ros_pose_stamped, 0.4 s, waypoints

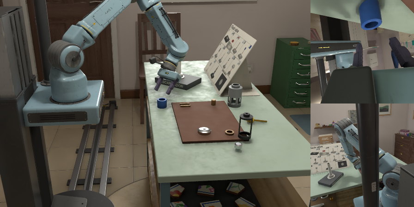R 430 57 82, -50 -45 -74, 68 -74 0, 58. Base. Camera 328 -1369 612, 6 92 -39, 100 -7 -1
pose: {position: {x: 0.4296, y: 0.0572, z: 0.0817}, orientation: {x: 0.869, y: 0.340, z: -0.336, w: 0.130}}
gripper: {position: 0.0578}
base: {forward: 0.0000, left: 0.0000, turn_left: 0.000}

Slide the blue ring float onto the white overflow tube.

pose: {position: {x: 0.4327, y: 0.0545, z: 0.0264}, orientation: {x: 0.869, y: 0.340, z: -0.335, w: 0.130}}
